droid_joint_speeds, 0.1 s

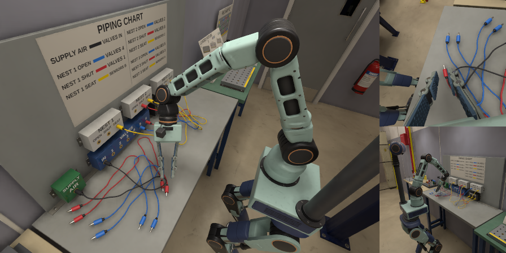R joints -16 26 -6 109 37 63 -131, 410 216 94, -26 46 -85, 87 49 0, 25. Torso joints 327. Base. Camera 204 568 696, 27 -69 -67, -90 -43 8

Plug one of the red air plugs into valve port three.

[-0.02, 0.10, 0.05, 0.01, 0.02, -0.11, -0.09, 0.82, 0.000, 0.000, 0.000, 0.00]
